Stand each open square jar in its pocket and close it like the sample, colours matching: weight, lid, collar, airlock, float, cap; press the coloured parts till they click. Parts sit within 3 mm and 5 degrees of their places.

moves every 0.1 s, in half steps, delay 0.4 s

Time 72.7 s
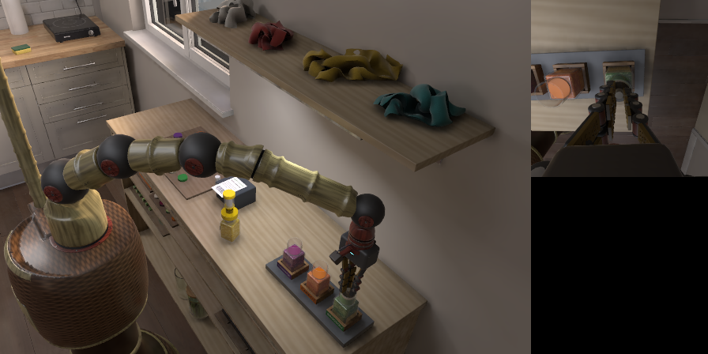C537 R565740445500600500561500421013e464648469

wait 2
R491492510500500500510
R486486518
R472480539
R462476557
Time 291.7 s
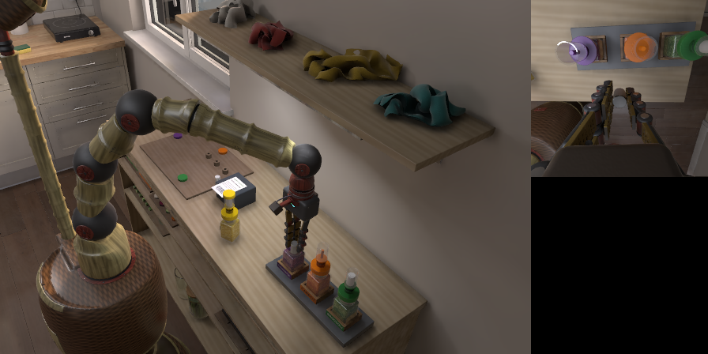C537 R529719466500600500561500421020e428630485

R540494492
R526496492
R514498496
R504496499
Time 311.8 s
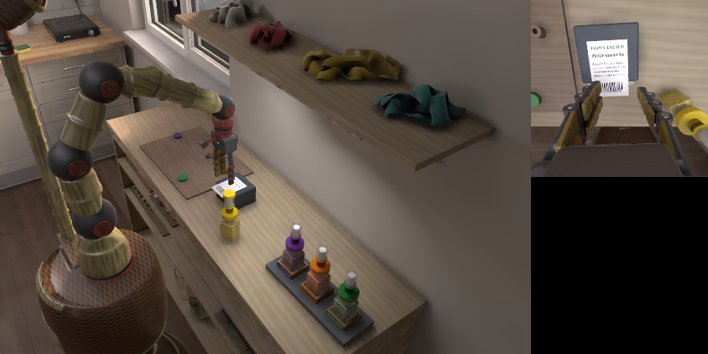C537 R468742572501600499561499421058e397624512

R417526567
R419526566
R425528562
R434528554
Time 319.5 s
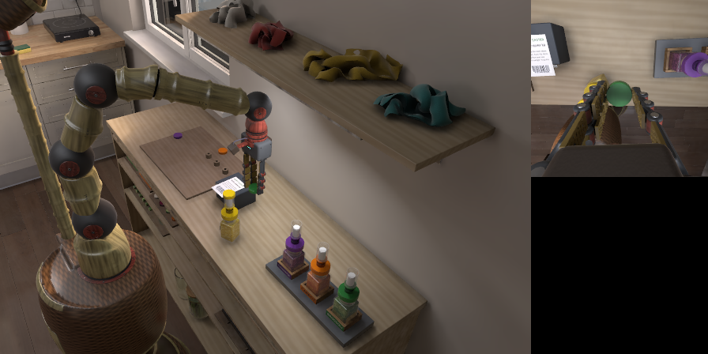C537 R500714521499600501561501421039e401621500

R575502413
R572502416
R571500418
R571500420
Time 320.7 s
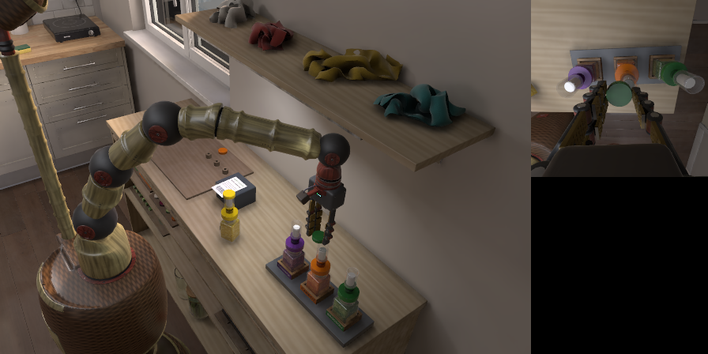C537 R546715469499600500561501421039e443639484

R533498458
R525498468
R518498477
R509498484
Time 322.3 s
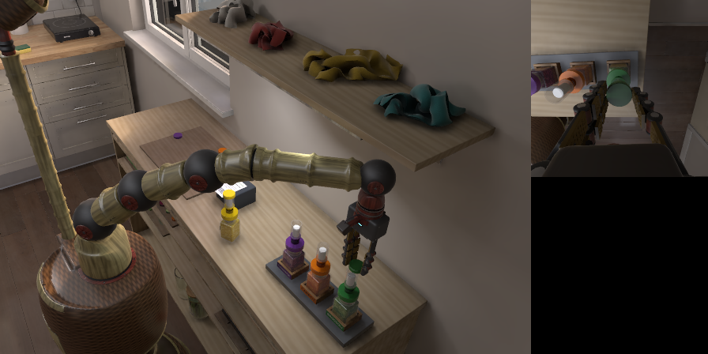C537 R567716445500600500561500421039e466662471

hold
R492498497
R491500497
R489500494
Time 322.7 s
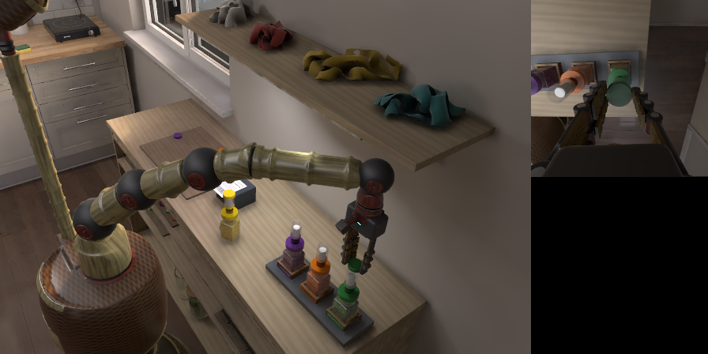C537 R566716446500600500561500421039e465661472

R489500494
R491502497
R492506499
R496506501
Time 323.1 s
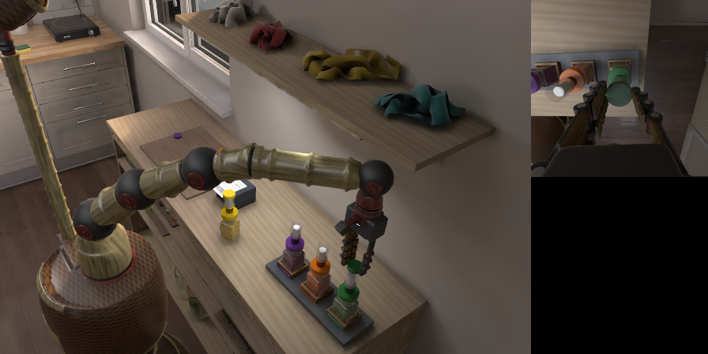C537 R566717445500600500561500421039e465661472

R496506501
R496506499
R496506501
hold
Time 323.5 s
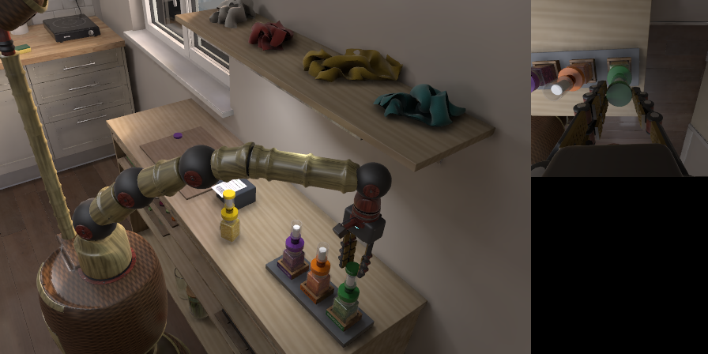C537 R565718445500600500561500421039e463659471

hold
hold
R496492499
R496482501
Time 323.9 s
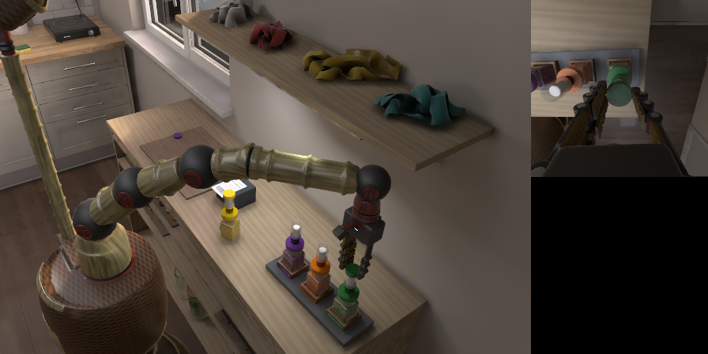C537 R565719445500600500561500421039e463659471

R499474504
R500474506
R502482507
R502490507
R500494506
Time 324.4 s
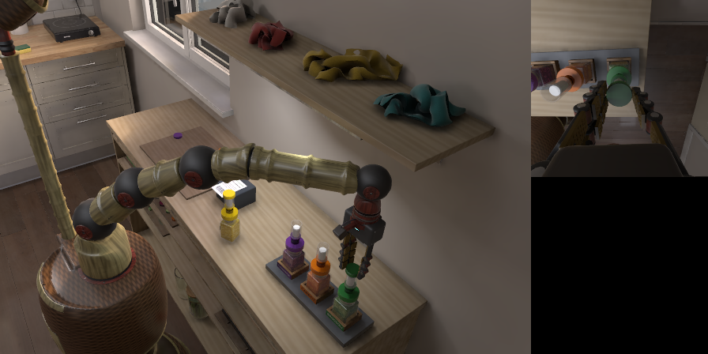C537 R565718444500600500561500421039e463660471

hold
R496498501
R496502501
hold
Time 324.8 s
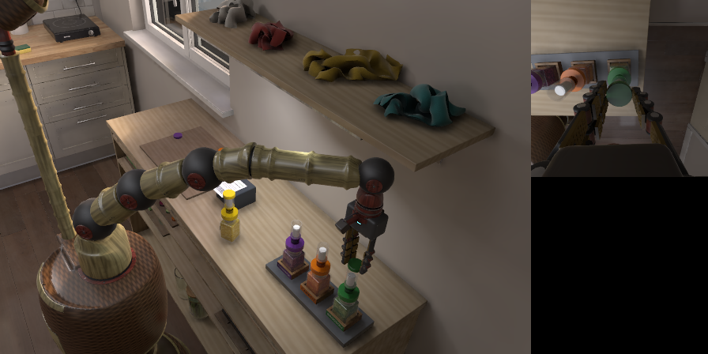C537 R566715445500600500561500420039e465661472

R496500501
hold
hold
hold
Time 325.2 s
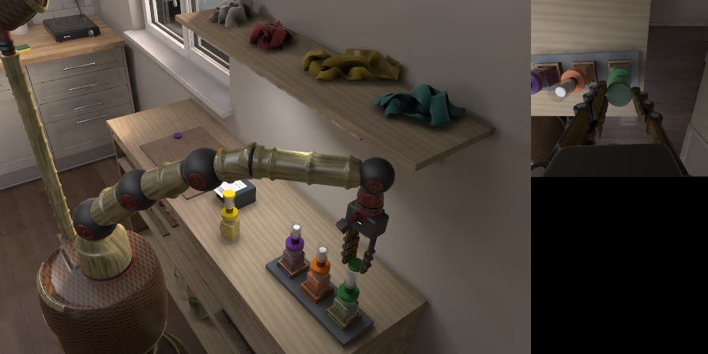C537 R566715446500600500561500421039e465661472

R492500497
R491502497
R489502494
R491500497
R491502497
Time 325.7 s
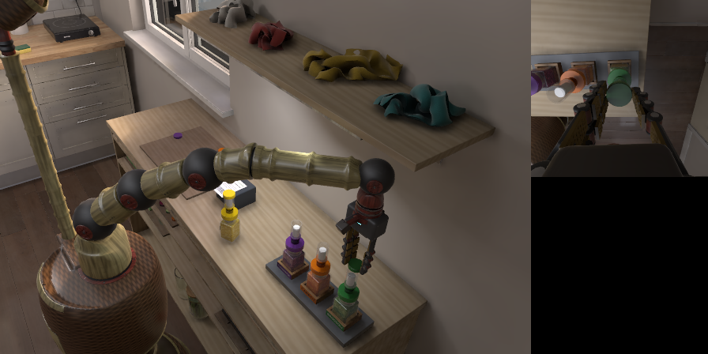C537 R566716446500600500561500421039e465661472

R492504497
R494506498
R496506501
R496508501
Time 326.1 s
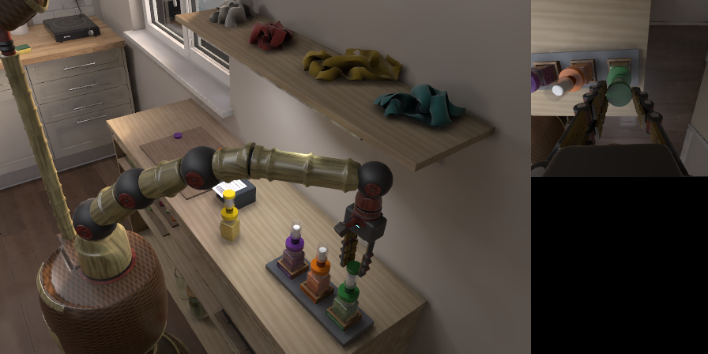C537 R565717445500600500561500421039e464660471

R496506501
hold
hold
R497492501
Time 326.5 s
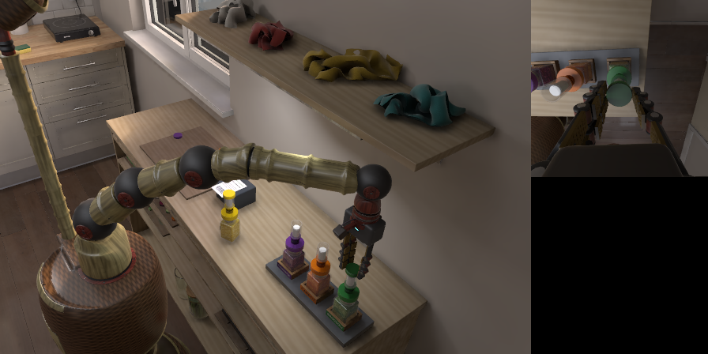C537 R565719444500600500561500421039e463659471

R497482501
R499474504
R498474506
R500482506
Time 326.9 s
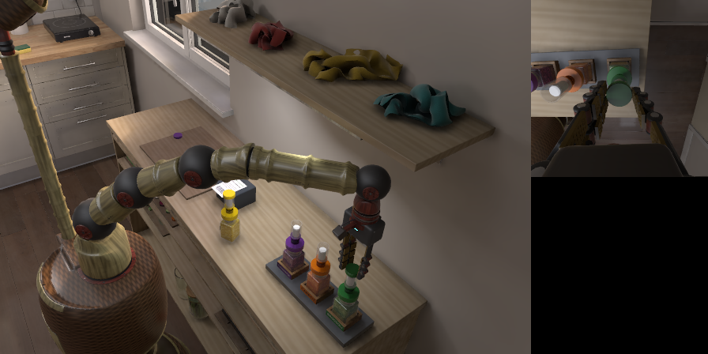C537 R565719444500600500561500421039e463659471

R502488507
R501494504
hold
R496500501
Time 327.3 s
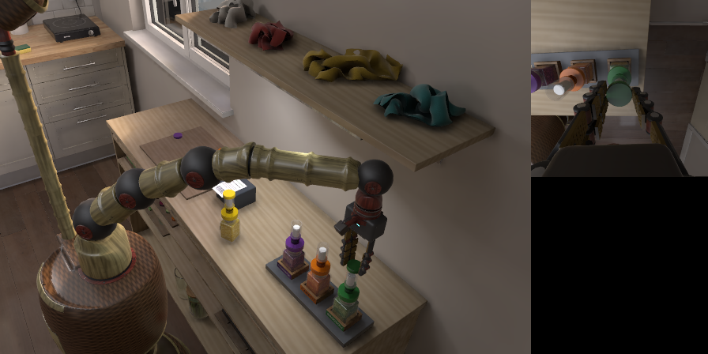C537 R565716445500600500561500420039e464660472

R496500501
R496502501
hold
hold
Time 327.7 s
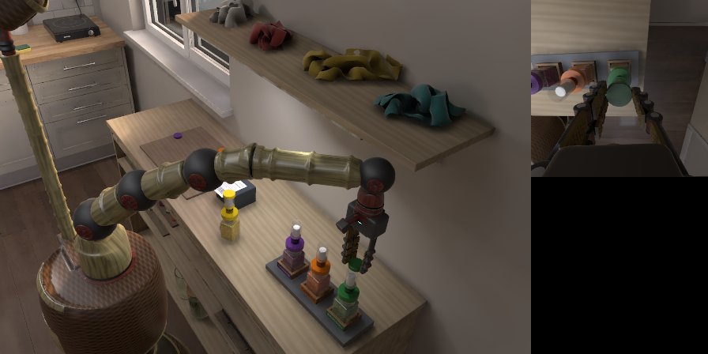C537 R566715446500600500561500421039e465662472

hold
R492500499
R489502496
R489504496
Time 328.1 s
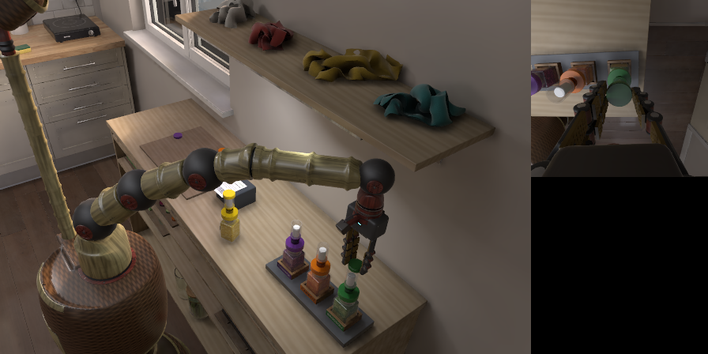C537 R566716446500600500561500421039e465662472

R491504497
R494506498
R494508498
R496508501
R496508501
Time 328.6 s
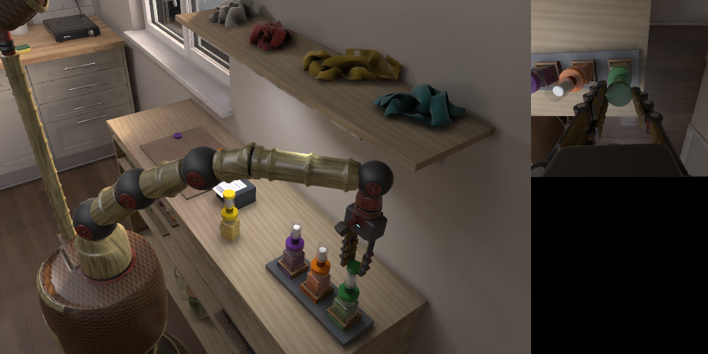C537 R565717445500600500561500421039e464660472

hold
hold
R496496501
hold
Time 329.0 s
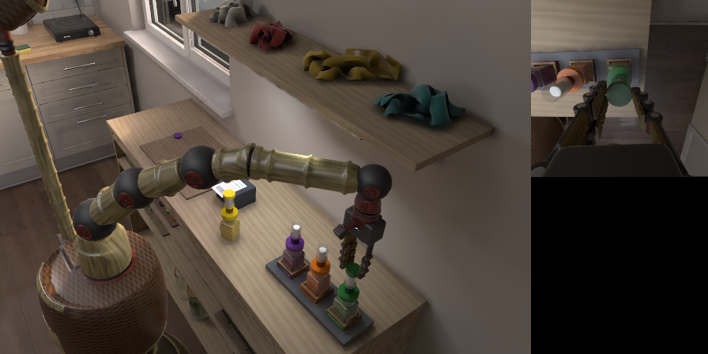C537 R565719445500600500561500421039e463660472

hold
R496498501
R496502501
R496506501
R496508501
R496508501
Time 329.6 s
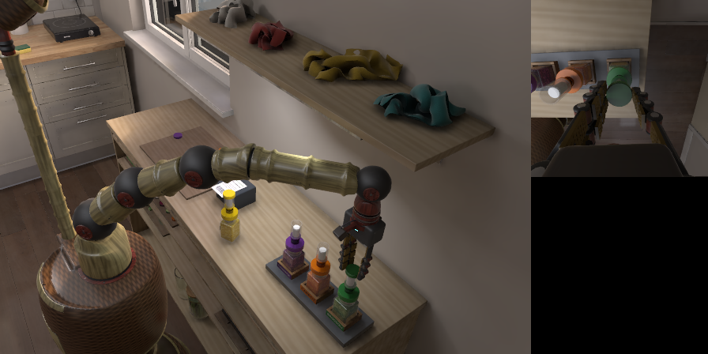C537 R565720445500600500561500421039e463660472

R496514501
R497518501
R497522501
R497528501
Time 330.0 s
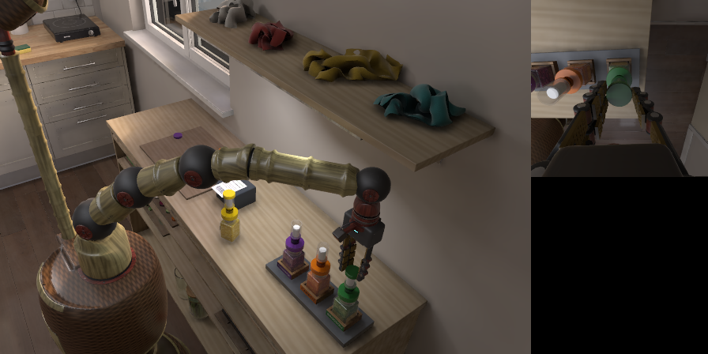C537 R565721445500600500561500421039e463659472

R497532501
R496534501
hold
hold
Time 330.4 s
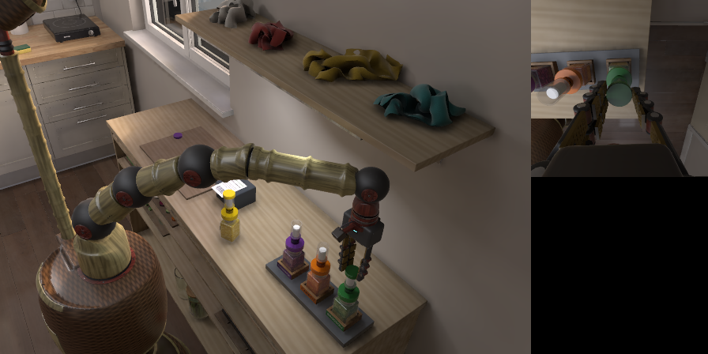C537 R565721445501600500561499421039e463659472

R496518501
R496508501
R496500501
R493496502502500501514
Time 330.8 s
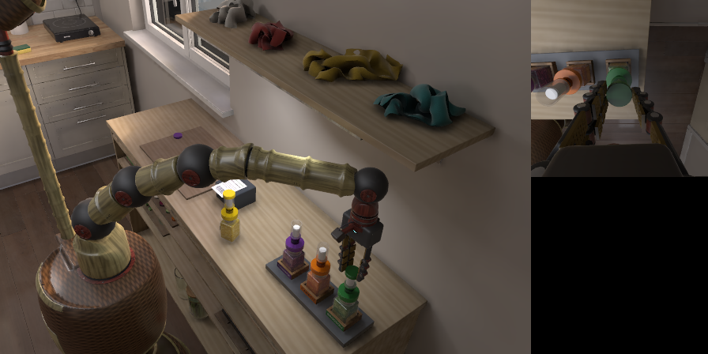C537 R565722445501600499561499421039e463659472

R493494502
hold
R493494502
R494494500500500500500
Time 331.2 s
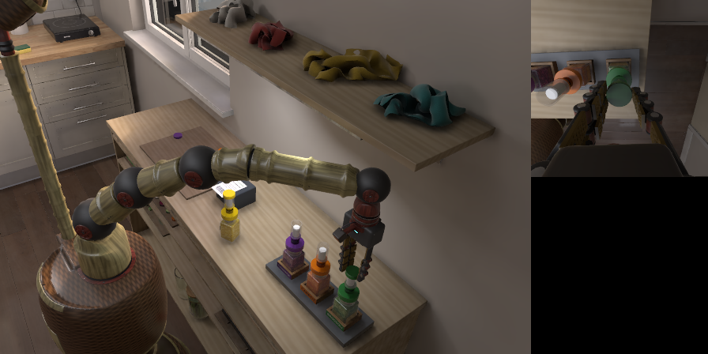C537 R565722445500600500561500421039e464660472

hold
R496494501
R496486501
R492476499500500500504
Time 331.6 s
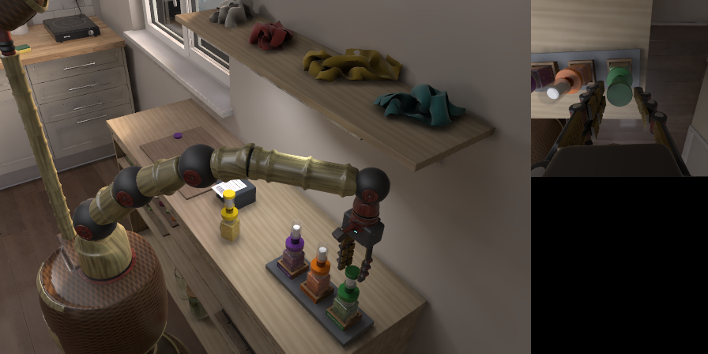C537 R565721445500600500561500421051e463659472

R480478489
R465486480
R447496468
R437504460
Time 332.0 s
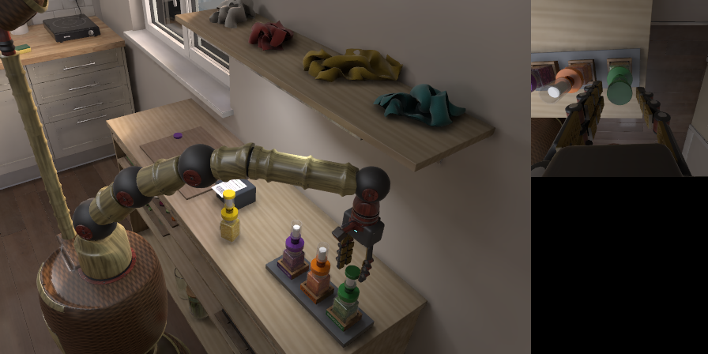C537 R565720445500600500561500421053e463659472

R438518465
R444530473
R446532493
R444530511
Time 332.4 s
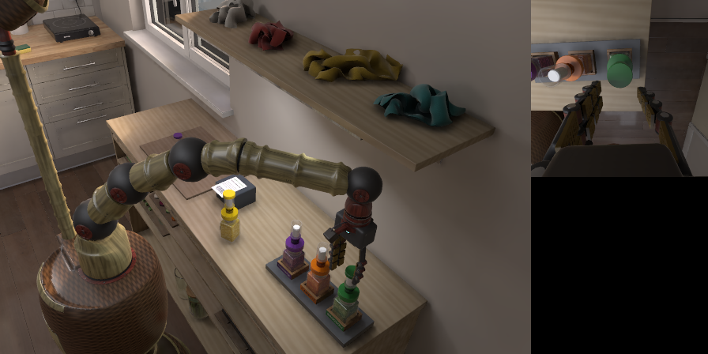C537 R557718440500600500561500421057e457653471

R441520533
R436516553
R434510573
R433510589
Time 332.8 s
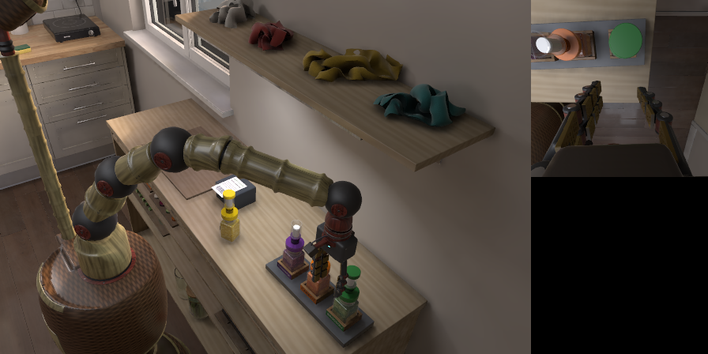C537 R546725436500600500561500421057e448646470

R434506598
R435508601
R439508602
R440510605
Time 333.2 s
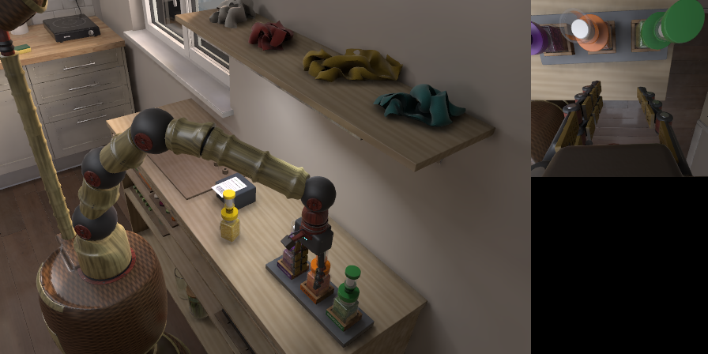C537 R534729447500600500561500421057e437637476

R446508606
R447508609
R451508610
R453508611
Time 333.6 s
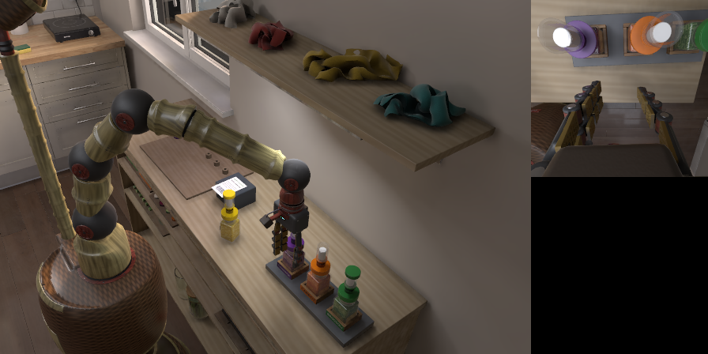C537 R521731468501600499561499421057e424630485

R457508612
R460508613
R462508614
R464508615
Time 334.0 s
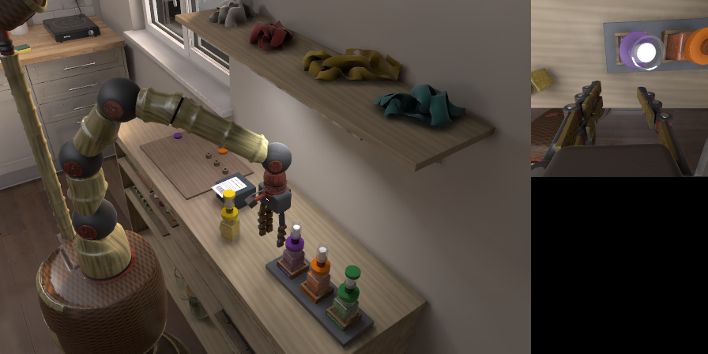C537 R511734490501600499561499421057e414626493

R464508616
R464508616
R466508617
R466508615
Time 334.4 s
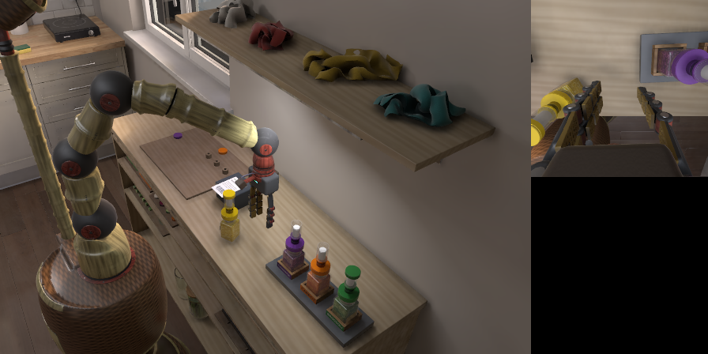C537 R504736513501600499561499421057e408624499

R466508615
R464508615
R464510615
R466508615
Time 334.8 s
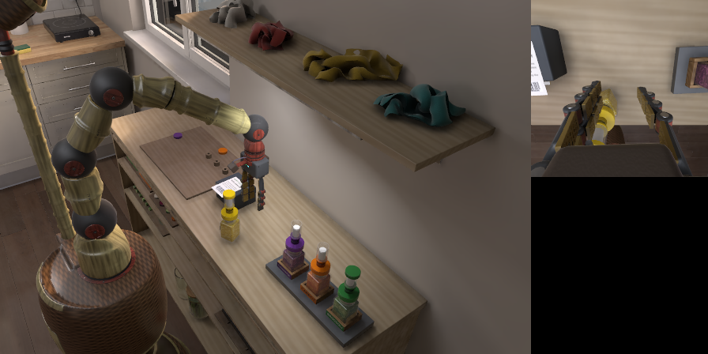C537 R496739536501600499561499421057e406624504

R468508616
R468508616
R466510615
R466508615
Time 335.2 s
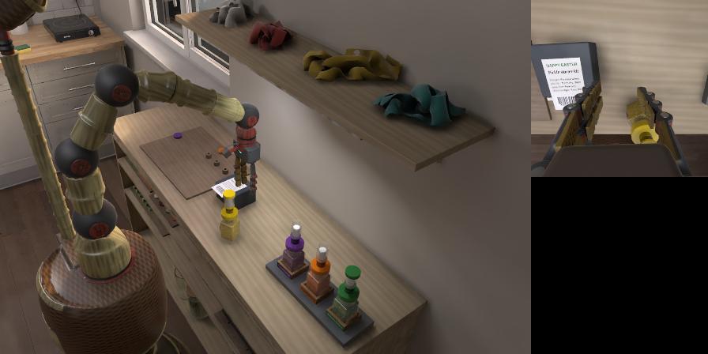C537 R489741559501600499561499421057e407626511

R467508613
R467508613
R467510613
R469508614
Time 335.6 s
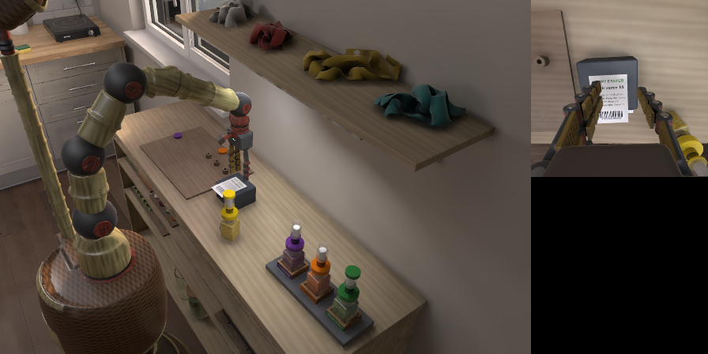C537 R483744583501600499561499421057e409628521

R469508614
R469508614
R467510613
R467510613
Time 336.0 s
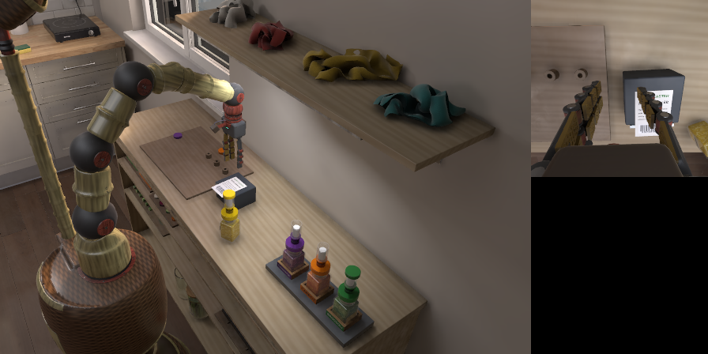C537 R476746606501600499561499421057e412632533

R467512611502500501500
R469516608
R472520596
R474524584
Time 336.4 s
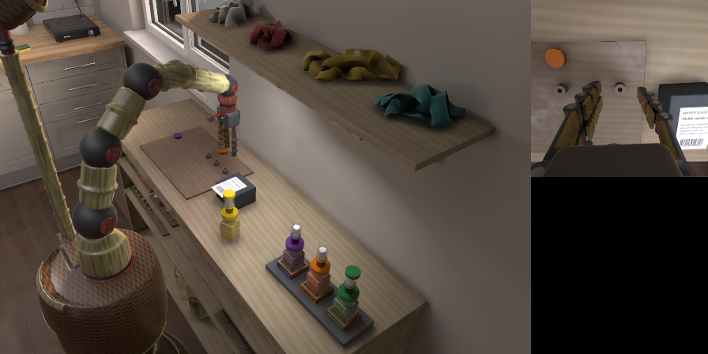C537 R469749629501600499561499421057e413639546

R480528567
R484530554
R490532537
R493532521502500501500
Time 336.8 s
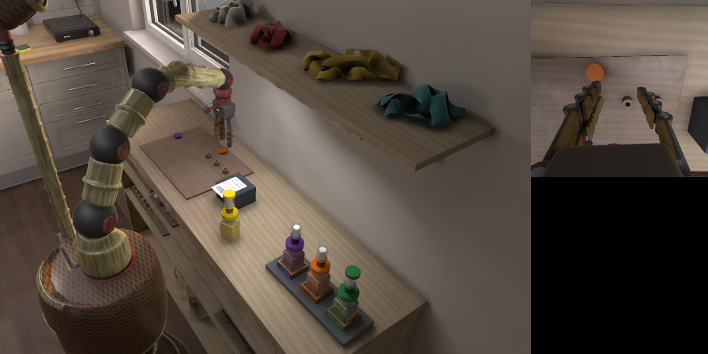C537 R463753651501600499561499421057e414649561

R497524509
R497516501
R499506497
hold
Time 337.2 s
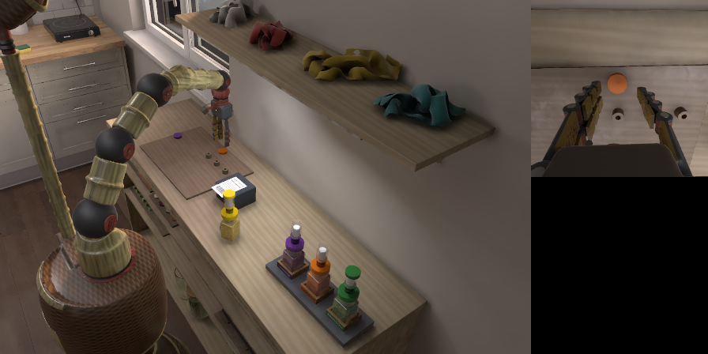C537 R460760661500600499561499421057e415657570

hold
hold
hold
R501496496
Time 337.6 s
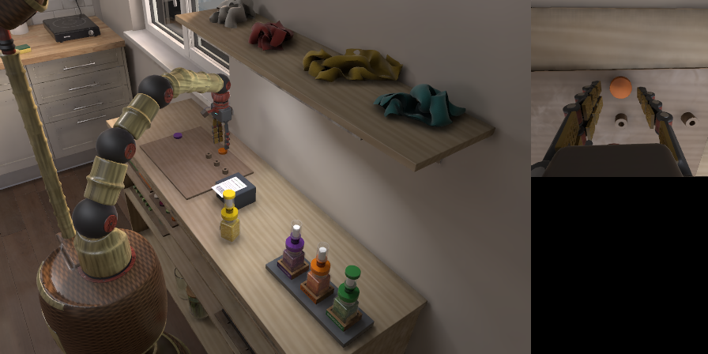C537 R459763662500600500561500421057e415660572

R504496495
R504496493
R502496494
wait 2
R499508497
R497522495
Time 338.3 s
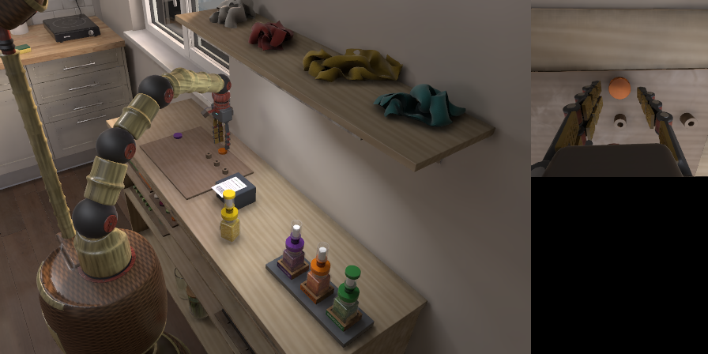C537 R460763662500600500561500421057e415660572

R497530495
R499528496500500500471
R499520497
R499512497
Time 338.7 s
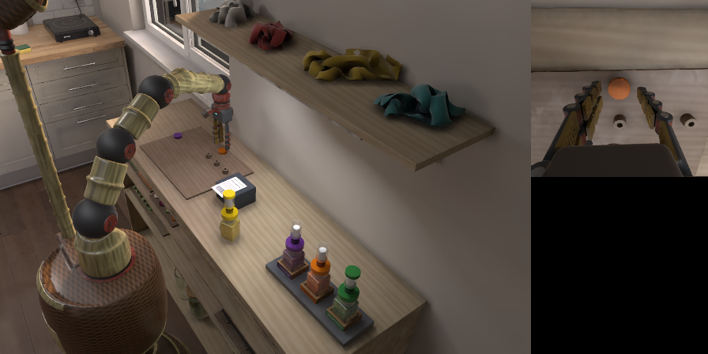C537 R460765662500600500561500421057e416660572

R499502497
hold
hold
hold
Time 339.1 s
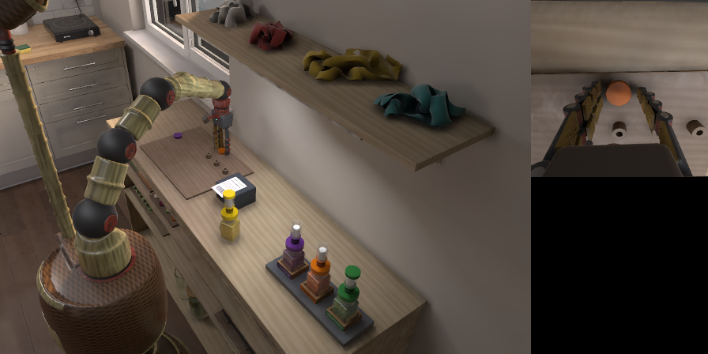C537 R460771662500600499561499421057e416662573

hold
hold
hold
R501480496
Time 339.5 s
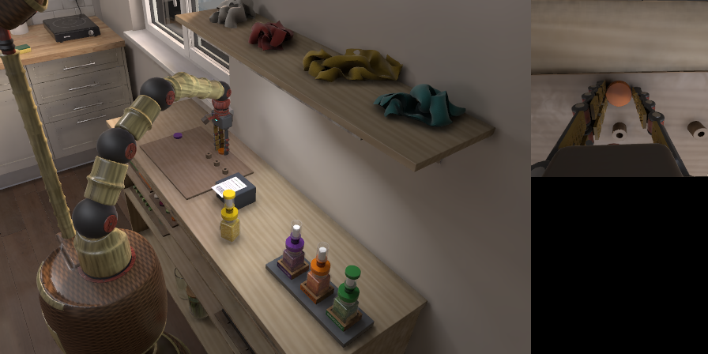C537 R460771661500600500561500421040e416662573

R502464494
R506444487
R510438476
R518434464
